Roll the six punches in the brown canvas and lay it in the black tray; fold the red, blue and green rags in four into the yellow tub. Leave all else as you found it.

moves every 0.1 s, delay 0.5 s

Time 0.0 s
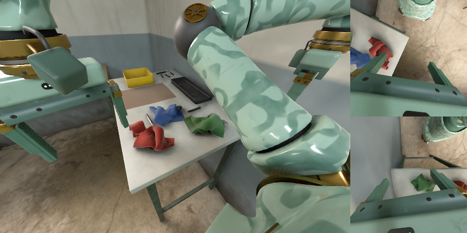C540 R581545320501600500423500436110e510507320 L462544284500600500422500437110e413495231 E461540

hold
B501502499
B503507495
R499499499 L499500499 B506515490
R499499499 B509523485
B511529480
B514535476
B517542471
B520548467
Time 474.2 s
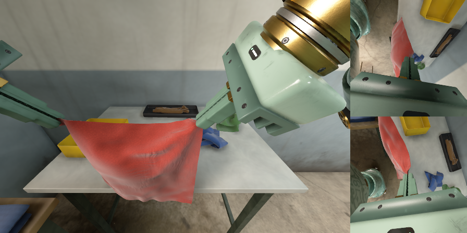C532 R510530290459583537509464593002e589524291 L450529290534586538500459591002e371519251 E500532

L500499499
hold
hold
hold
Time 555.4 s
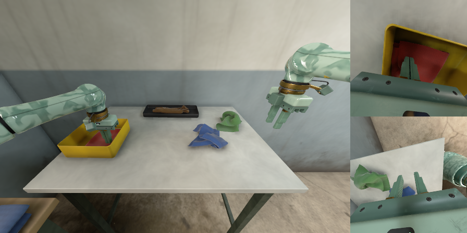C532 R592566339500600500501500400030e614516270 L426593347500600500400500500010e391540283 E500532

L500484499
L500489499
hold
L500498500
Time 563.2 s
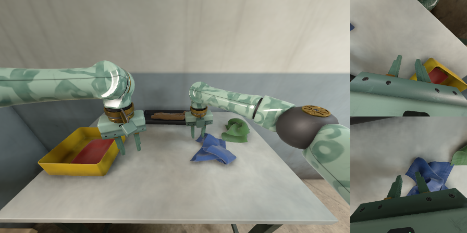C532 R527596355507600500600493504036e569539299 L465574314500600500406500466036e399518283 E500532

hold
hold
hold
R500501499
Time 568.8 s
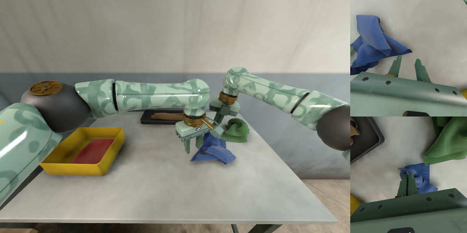C532 R546583359483599500595516474002e587536294 L517585326506600502409507458036e446526297 E500532

L499520499501495500500
L500511499500496499500
hold
hold
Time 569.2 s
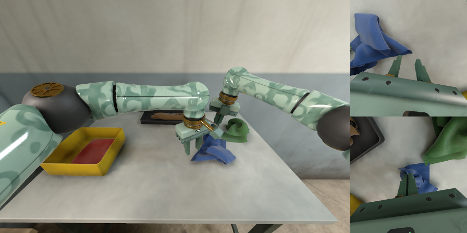C532 R546583359483599500595516474002e587536294 L517588326506600503411507456036e446526297 E500532

hold
L500500499
hold
hold
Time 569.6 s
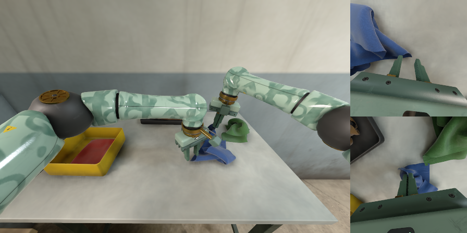C532 R546583359483599500595516474002e587536294 L516594326507600503414507450033e446530298 E500532

hold
L499504499
L499508500501500501500
L499511500
L500510499
L500506499
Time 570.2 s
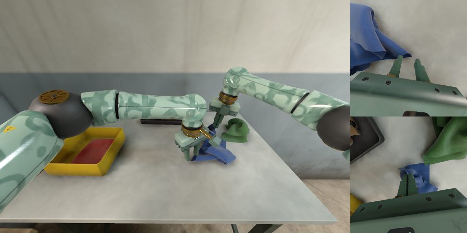C532 R546583359483599500595516474002e587536294 L516595325507600503414508450033e446530298 E500532

hold
hold
hold
hold
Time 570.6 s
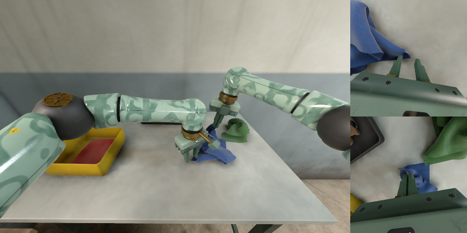C532 R546583359483599500595516474002e587536294 L516598326506600504414507450033e446531298 E500532

L500500499
L500501499
L500502499
hold
L500501500
L501501500500501500497
L501501500
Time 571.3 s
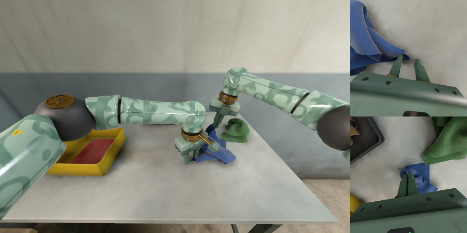C532 R546583359483599500595516474002e587536294 L516600326506600504414507450033e446533298 E500532

L502501500500500500493
L502500500
L502500501500500500496
L502501501
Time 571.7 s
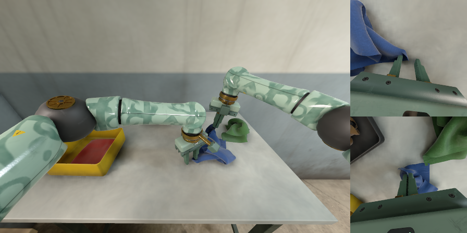C532 R546583359483599500595516474002e587536294 L516600326506600504414507450033e446533298 E500532

L502501500500500500496
L502501500
L501501501500500500496
L502501501
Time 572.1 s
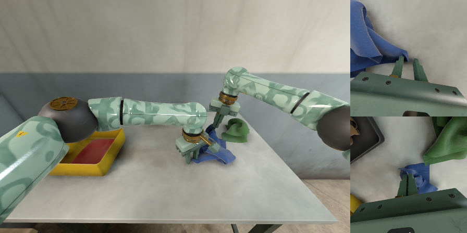C532 R546583359483599500595516474002e587536294 L517601326506600504413507451022e447534298 E500532

L502501501500500501496
hold
L502501500500500500497
L502501501
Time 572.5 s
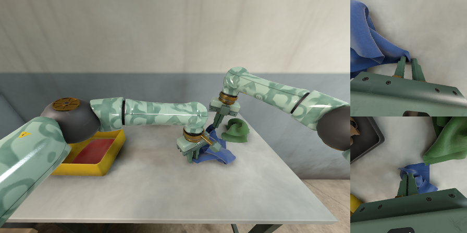C532 R546583359483599500595516474002e587536294 L518601327506600504413507451014e448534298 E500532

L502501501500500500495
L502501501
hold
hold
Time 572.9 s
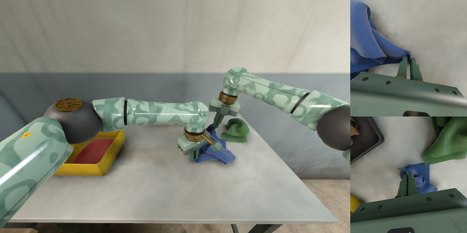C532 R546583359483599500595516474002e587536294 L519601327506600504413507451004e449534298 E500532

L500500500
hold
L500501500
hold
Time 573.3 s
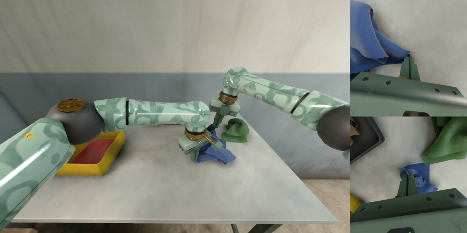C532 R546583359483599500595516474002e587536294 L519600327506600503413507451002e450534298 E500532

hold
R500497499500501500500 L499496500
R499494499500502500500 L497491499500502500500
R498490498501504501500 L495483499499504500500
R497487497501505501500 L493476498499505500500
R497484495501507501500 L491473498500508499500
R496482493501507501500 L490473497501510499500
R496482492501507502500e509486493 L489477497502511500500
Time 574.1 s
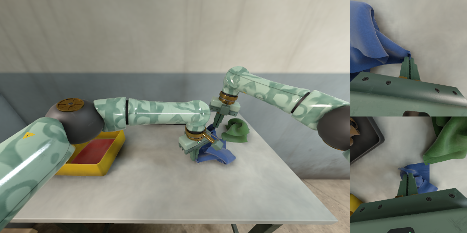C532 R546582359483599500595516474002e587536294 L519599327506600503413507451002e450534298 E500532

R496484491501507503500e510488493 L490480497503512500500
R496484491501507503500 L491483497504513500500
R496484491501507503500 L491483498505513499500
R496485490501508503500 L490483497504513499500
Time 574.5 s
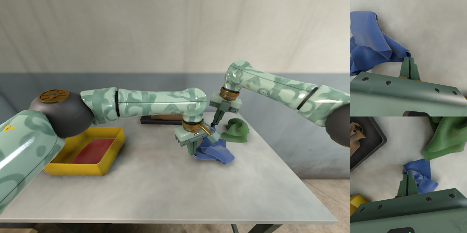C532 R545577358482598504592518466002e589533293 L516590327507600503409508460002e446530298 E500532

R496485490502508503500 L490483497504513500500
R496485490501507503500 L491482497504513500500
R496485490501507503500 L491483497504513499500
R496486490500507502500 L490483497504513500500
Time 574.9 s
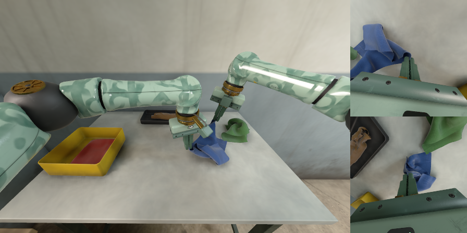C532 R543570354479598507588522457002e593528290 L512581326509599507403510478002e440525297 E500532

R496486490500507502500 L490483497505512500500
R496486489500507503500 L491483496505512501500
R495487489500507503500 L491484495504513501500
R495487489500507503500 L490484495503513501500
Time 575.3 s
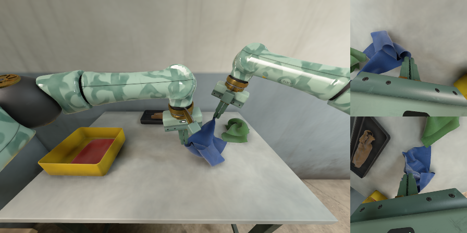C532 R542564350476596512581526448002e597525287 L508574325511599511401512497002e433523296 E500532

R495487489500507503500 L489484496504513501500
R495487489499507503500 L490484495504513502500
R495488489499507503500 L490484495504513502500
R495488489499508503500 L490483495504513502500
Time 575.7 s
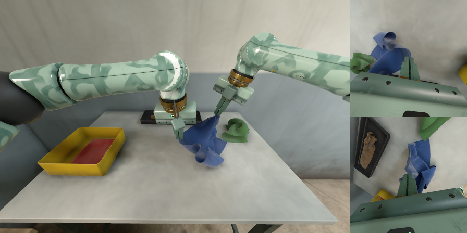C532 R540558346474595515574529440002e600522284 L504567324514598516402511517002e427521295 E500532

R495488488500508502500 L490483495504513502500
R496487488500507502500 L490483494504513502500
R496487488499507503500e503489492 L490484494504513502500
R495488489499507503500 L490484495504512502500
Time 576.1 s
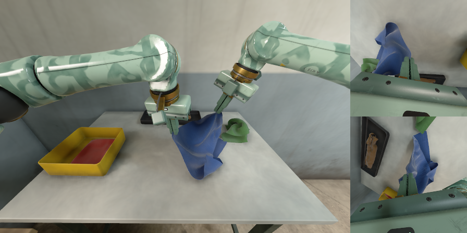C532 R538552342472594517566532432002e602519282 L499560322515597519407507536002e422519293 E500532

R495487489500507503500 L490484496504512502500
R495487488499507503500 L490483495504513501500
R495487488499507502500 L490484495504513502500
R496488488499507502500 L490484495504513502500
